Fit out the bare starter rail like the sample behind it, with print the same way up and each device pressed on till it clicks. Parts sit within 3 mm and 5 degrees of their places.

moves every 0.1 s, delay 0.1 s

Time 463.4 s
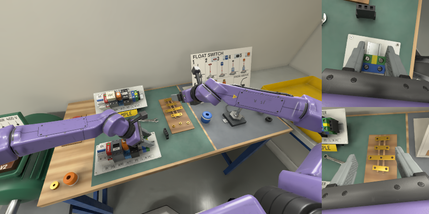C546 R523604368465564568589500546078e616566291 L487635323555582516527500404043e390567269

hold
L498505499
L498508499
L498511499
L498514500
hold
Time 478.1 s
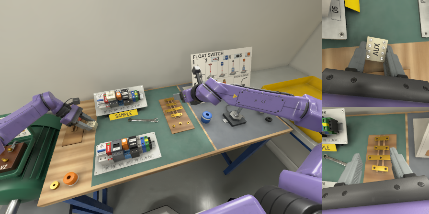C546 R524604368465564568589500546058e617566291 L408642349557582502504500400037e387577267

L506487495500500500490
L513474489500498500500
L528467477500496500500
L543467465500493500500
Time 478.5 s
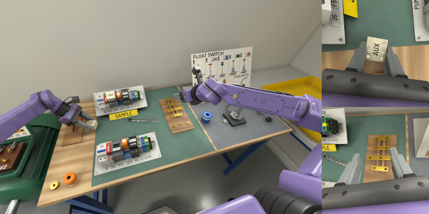C546 R524604368465565568589500546058e617566291 L411636346557582503506500400037e385574264

L553469457500492499500
L555470455500492499500
L555471455500492499500
L555472455499492499500
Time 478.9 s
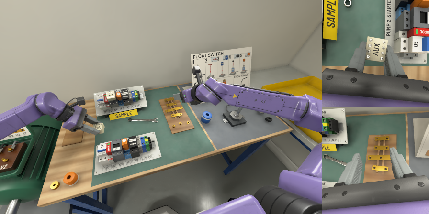C546 R524604368465564568589500546058e617566291 L430625332556582509516500401037e375568249

L554473456499492499500
L550477459499493500500
L537492471500495500500
L522507483500497499500
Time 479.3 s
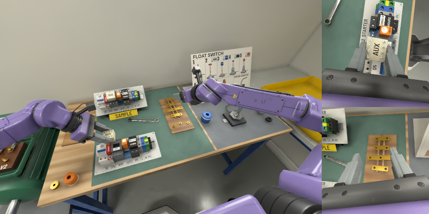C546 R524604368465564568589500546058e617566291 L449616316555582515526500403037e372564239

L509512494
hold
hold
L500500499
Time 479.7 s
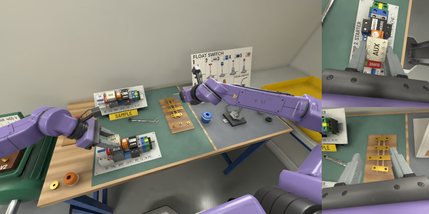C546 R524604368465565568589500546058e617566291 L453619313556582516527500404037e371564238

hold
hold
L500501500500499501500
L500502500
L500506500
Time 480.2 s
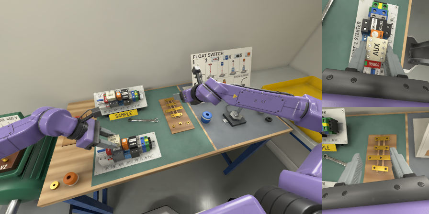C546 R524604368465564568589500546058e617566291 L453619313555582516528500404037e371564238

L500509500
L500512500
L500511500
L500507500
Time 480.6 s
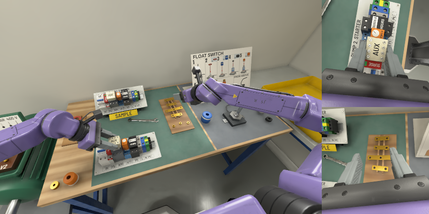C546 R524604368465564568589500546058e617566291 L453622313555582516528500404037e371565239

L500503500
hold
hold
L500505500
L500508500
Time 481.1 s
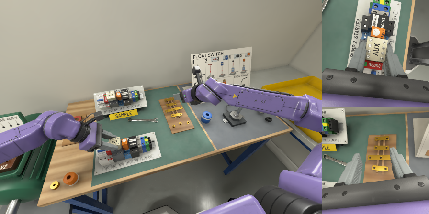C546 R524604368465564568589500546058e617566291 L453624313555582516528500404037e371565239

L500512500
L500514500
L500515500
R499501502
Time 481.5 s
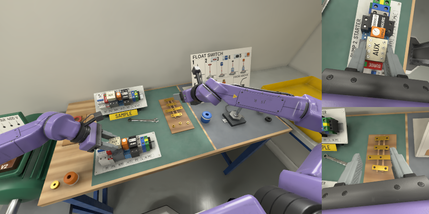C545 R523604369465564568589500546058e616566292 L452624314556581517528501404037e371566240

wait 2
L500508500
L501503500
L501500500
L501499500
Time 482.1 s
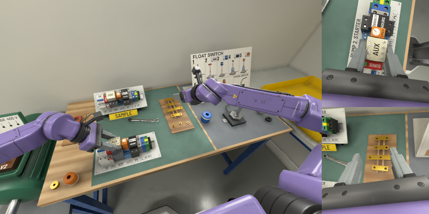C546 R524604368465564568589500546058e617566291 L453624313555582517528501404037e371566239

L501498500
hold
hold
L501500500500500500500
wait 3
L500500500
hold
hold
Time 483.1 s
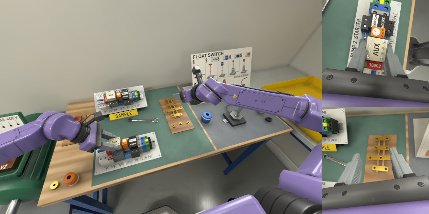C546 R524604368465564568589500546058e617566291 L453624313555582517528501404037e371566239

hold
L501500500500500500519
hold
hold
hold
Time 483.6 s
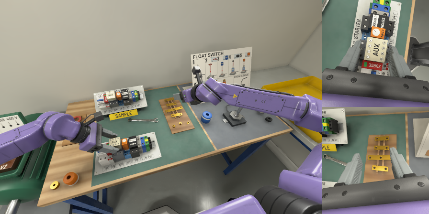C546 R524604368465564568589500546058e617566291 L453624313555581517528501404056e371566239

L499497500
L499485500500500501500
L500471502500498500500
L501465511501490498500
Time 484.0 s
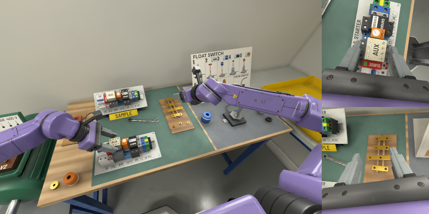C546 R524604368465564568589500546058e617566291 L453621313555582517528501404056e371565239

L502466521503480496500
L502474530504473495500
L502480534505469495538
L501484536505468495500
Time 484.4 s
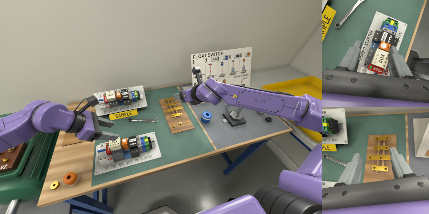C546 R524604368465564568589500546058e617566291 L453610321552579533552502414057e372561238

L500485535506468496500
L499485534507468496500
L499486530507471497500
L500490520505481498500
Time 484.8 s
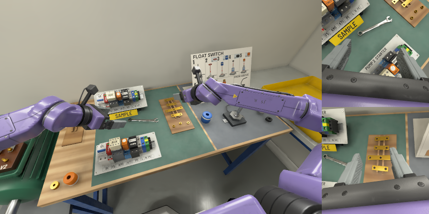C546 R524604368465564568589500546058e617566291 L453604334538573557582504442094e374556242

hold
hold
hold
hold
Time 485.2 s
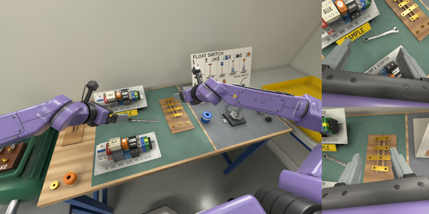C546 R524604368465564568589500546058e617566291 L453602338531571564588504452094e376553244

hold
hold
hold
hold
